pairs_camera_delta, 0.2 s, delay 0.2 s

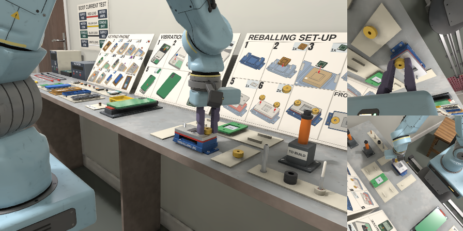R 65 28 581, -1 96 27, -95 7 -30, 21. Camera 237, 2 -96 -27

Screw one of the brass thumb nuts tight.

position x=+2 y=-2 z=+6 rotation rx=-0.1 ry=+29.6 rz=+8.6 grip=-21
